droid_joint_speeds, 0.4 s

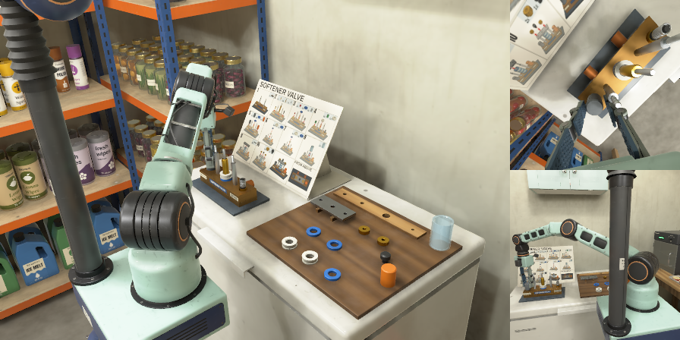R joints -44 65 22 43 -21 76 -86, 446 539 92, 0 0 -100, -56 -83 1, 42. Torso joints 379. Base. Camera -235 -722 784, 50 73 -46, 81 -59 -7

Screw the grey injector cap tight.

[0.00, 0.00, 0.00, 0.00, 0.00, -0.01, -0.01, 0.99, 0.000, 0.000, 0.000, 0.000]
